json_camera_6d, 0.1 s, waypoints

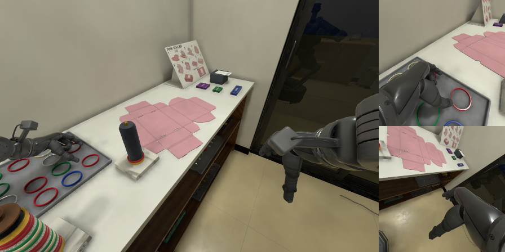R 193 101 345, 0 80 60, 0 -60 80, 96, tips 15 -12 123, 21 106 124, 4 106 125, -13 107 122, -28 104 102. L -429 95 588, 53 53 66, 36 56 -75, 51, tips 15 -1 125, 15 -92 126, 6 -44 74, -10 -40 66, -22 -39 59. Base. Camera 1266, 0 -80 -60
{"right": {"position": [0.193, 0.101, 0.345], "rotation": [-1.000, 0.001, -0.003, -0.004, -0.598, 0.801], "gripper": 0.096, "thumb": [0.015, -0.012, 0.123], "index": [0.021, 0.106, 0.124], "middle": [0.004, 0.106, 0.125], "ring": [-0.013, 0.107, 0.122], "little": [-0.028, 0.104, 0.102]}, "left": {"position": [-0.429, 0.095, 0.588], "rotation": [0.764, -0.637, -0.103, 0.363, 0.557, -0.747], "gripper": 0.051, "thumb": [0.015, -0.001, 0.125], "index": [0.015, -0.092, 0.126], "middle": [0.006, -0.044, 0.074], "ring": [-0.010, -0.040, 0.066], "little": [-0.022, -0.039, 0.059]}, "base": [0.000, 0.000, 0.000]}

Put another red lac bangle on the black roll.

{"right": {"position": [0.194, 0.101, 0.345], "rotation": [-1.000, 0.001, -0.004, -0.004, -0.599, 0.801], "gripper": 0.096, "thumb": [0.015, -0.012, 0.123], "index": [0.021, 0.106, 0.124], "middle": [0.004, 0.106, 0.125], "ring": [-0.013, 0.107, 0.122], "little": [-0.028, 0.104, 0.102]}, "left": {"position": [-0.401, 0.105, 0.576], "rotation": [0.712, -0.702, -0.018, 0.492, 0.518, -0.700], "gripper": 0.051, "thumb": [0.015, -0.001, 0.125], "index": [0.015, -0.092, 0.126], "middle": [0.006, -0.044, 0.074], "ring": [-0.010, -0.040, 0.065], "little": [-0.021, -0.039, 0.059]}, "base": [0.000, 0.000, -0.001]}
